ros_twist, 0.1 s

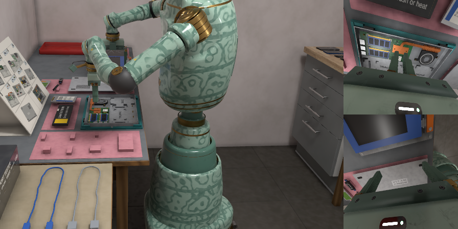R 349 -365 891, -1 -1 -100, -100 1 1, 110. L 420 78 870, 0 -1 -100, -2 -100 1, 13. Base. Camera 343 1557 1446, -15 -91 -40, -99 14 5

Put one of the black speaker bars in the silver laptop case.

right_twist: {linear: {x: 0.000, y: 0.000, z: 0.000}, angular: {x: 0.00, y: 0.00, z: 0.00}}
right_gripper: {position: 0.110}
left_twist: {linear: {x: 0.000, y: 0.000, z: 0.000}, angular: {x: 0.00, y: 0.00, z: 0.00}}
left_gripper: {position: 0.013}
cmd_vel: {linear: {x: -0.001, y: 0.000}, angular: {z: 0.09}}
